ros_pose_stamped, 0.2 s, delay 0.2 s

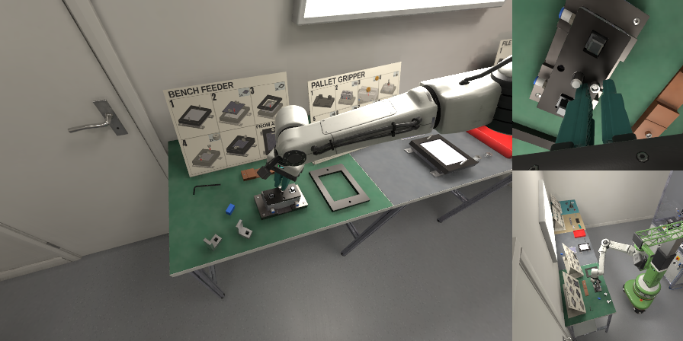R 813 -38 72, 0 0 -100, 83 55 0, 14. Base. Head -22 50. Camera 514 167 569, 59 -23 -77, -37 -93 0
pose: {position: {x: 0.8130, y: -0.0385, z: 0.0719}, orientation: {x: -0.473, y: -0.881, z: -0.001, w: 0.002}}
gripper: {position: 0.0138}
base: {forward: 0.0000, left: 0.0000, turn_left: 0.000}
head: {pan: -0.377, tilt: 0.881}

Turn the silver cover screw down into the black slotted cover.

pose: {position: {x: 0.8138, y: -0.0367, z: 0.0709}, orientation: {x: -0.373, y: -0.928, z: -0.001, w: 0.002}}
gripper: {position: 0.0238}
head: {pan: -0.379, tilt: 0.879}
